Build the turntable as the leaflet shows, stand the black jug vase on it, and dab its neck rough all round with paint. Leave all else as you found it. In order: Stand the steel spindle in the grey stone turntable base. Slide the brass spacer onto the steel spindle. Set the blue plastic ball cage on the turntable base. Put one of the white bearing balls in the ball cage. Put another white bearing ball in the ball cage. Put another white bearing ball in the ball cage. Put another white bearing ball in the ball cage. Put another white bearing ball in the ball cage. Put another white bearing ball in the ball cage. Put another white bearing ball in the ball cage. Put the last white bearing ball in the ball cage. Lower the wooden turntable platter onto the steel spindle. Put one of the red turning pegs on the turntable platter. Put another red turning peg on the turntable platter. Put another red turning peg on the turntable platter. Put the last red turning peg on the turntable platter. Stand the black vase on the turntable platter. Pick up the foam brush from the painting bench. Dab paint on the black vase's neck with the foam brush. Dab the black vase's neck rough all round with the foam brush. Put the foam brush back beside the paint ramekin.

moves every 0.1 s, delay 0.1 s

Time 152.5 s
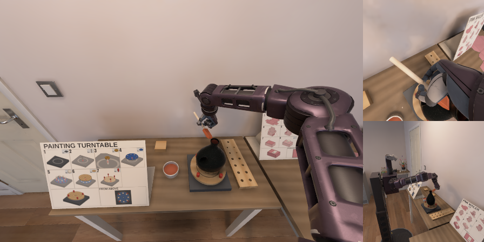C538 R520602363454589497577542549002t515527591i516546591m505538552r491536547l482535542e567540302

R479508486500476500500
R492506486501485500500
R504503487
R506501491t500505498
R502499497
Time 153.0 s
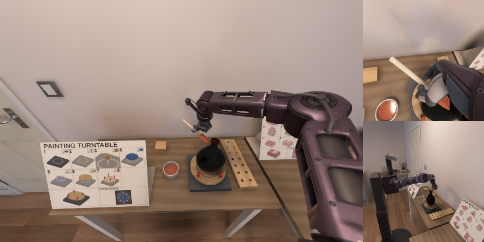C538 R516606356457589485560541569002t515527591i516546591m505538552r491536547l482535542e570541301

R494498504499500500500
R488497507499498500500
R484493498500488500500e493496502
R482490485501477500500e501493498
R483489478501473500500
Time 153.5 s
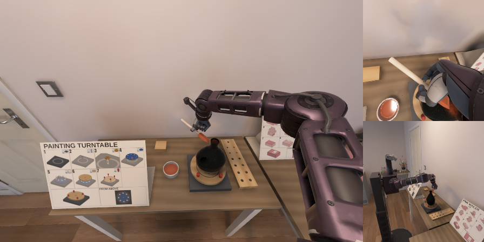C538 R512604356458589480552541575002t515527591i516546591m505538552r491536547l482535542e568540302

R487491479500476500500
R498496484499485500500
R507500490
R508501495
hold
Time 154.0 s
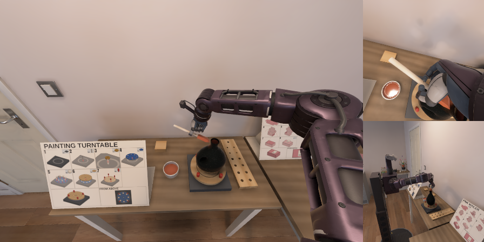C538 R510602348465589469529542586002t515527591i516546591m505538552r491536547l482535542e572540300

R493498501
R486498502500498500500
R485502492500488500500
R488507480501477500500
R492509474501473500500e507505498
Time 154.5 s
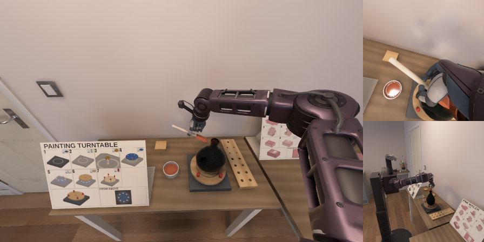C538 R507602346469589465520542589002t515527591i516546591m505538552r491536547l482535542e571541301

R495508476500475500500e506504498
R503506485500485500500
R509504493
R509501498
R503500499
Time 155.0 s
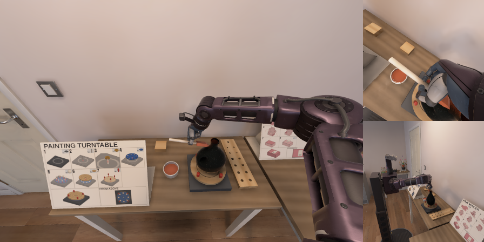C538 R508606338480589459494541591002t515527591i516546591m505538552r491536547l482535542e575543299

R492498499
R486497498500498500500
R489493488500487500500
R497490477500477500500
R503489472500473500500
